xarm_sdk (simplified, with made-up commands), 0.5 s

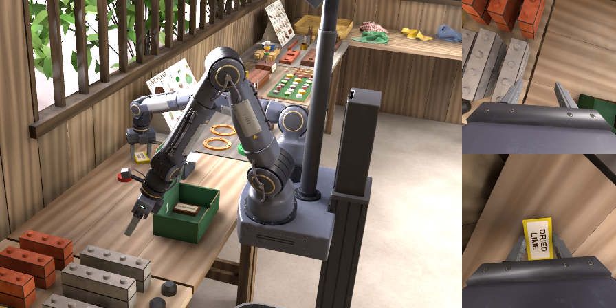R 693 -322 16, 6 -8 -99, -80 -60 0, 54. L 423 343 138, 43 7 -90, 16 -99 0, 66. Base. Camera -182 1630 1030, 22 -88 -42, -96 -27 6
right.set_servo_cartesian([692.9, -321.7, 16.5, 179.9, -6.0, -53.0])
right.set_gripper_position(418)
left.set_servo_cartesian([422.6, 342.8, 138.2, 180.0, -25.9, 9.2])
left.set_gripper_position(511)
base.move(0.0, 0.0, 0.0)

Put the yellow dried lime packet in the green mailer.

right.set_servo_cartesian([692.4, -322.1, 63.5, 179.8, -6.0, -53.0])
right.set_gripper_position(378)
left.set_servo_cartesian([422.5, 342.8, 138.3, 179.9, -26.0, 9.2])
